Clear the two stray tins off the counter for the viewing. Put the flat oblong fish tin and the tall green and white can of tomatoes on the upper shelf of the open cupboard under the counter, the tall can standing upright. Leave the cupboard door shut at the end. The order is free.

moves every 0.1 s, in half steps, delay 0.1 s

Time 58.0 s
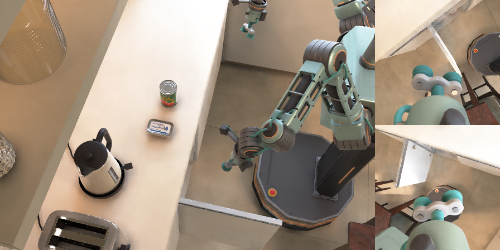C562 R557790508479591464464527589040e624735576 L536789373481598506588514546040e595715419

hold
R500504500 L500504500
R500516500e500516500 L500516500e500516500
R500532500e500532500 L500530500e502532500
R500544500e500544500 L500544500e500542500
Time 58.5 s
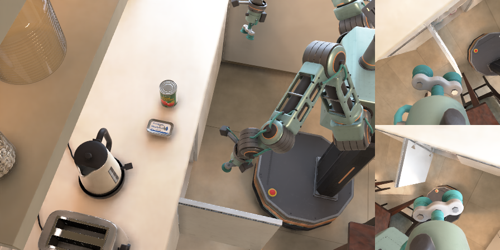C562 R557794508479591464464527589040e624739576 L536793372481598506588514546040e595718419

R500552500e498546502 L500552500e496546502
R500552500e498546502 L500552500e496546502
R500542500e500542500 L500544500e500542500
R500538500e502540500 L500538500e502540500
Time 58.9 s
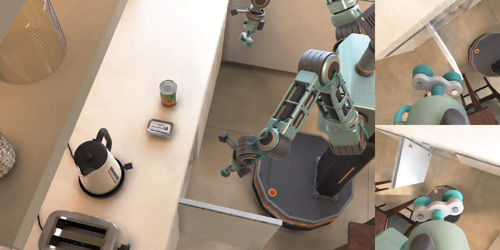C562 R557805508479591464464527589040e624749576 L536804372481598506588514546040e594728419

R502538500e500540500 L502538500e502540500
R500538500e500540500 L502538500e500540500
R500540500e500540500 L500540500e500540500
R500540500e500540500 L500538500e500540500
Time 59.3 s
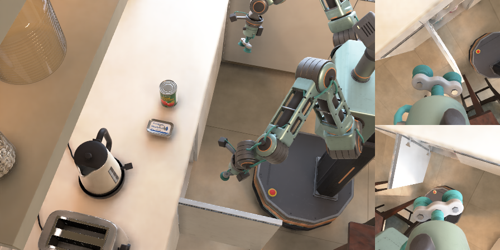C562 R557813508479591464464527589040e624757576 L536812372481598506588514546040e594737419

R500530500e502536498 L500530500e504538498
Re502522496 L500514500e506524499
R502502500
R502500500
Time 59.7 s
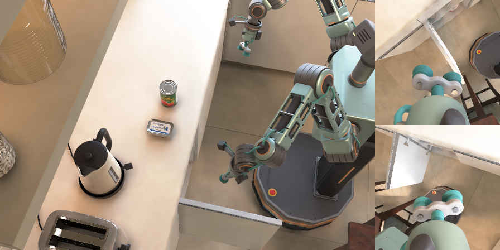C562 R557817508479591464464527589040e624762576 L536816372481598506588514546040e595742419

hold
hold
hold
Le511492489
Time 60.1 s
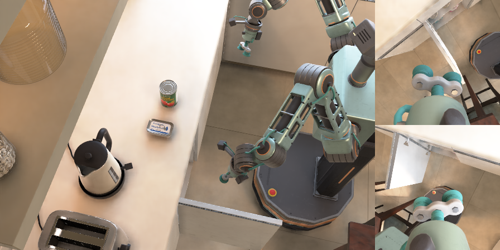C562 R557817508479591464464527589040e624762576 L536816372481598506588514546040e595742419

Le527480477
Le534476470
Le534478468
R498502498502496504500 L498502504498506500500
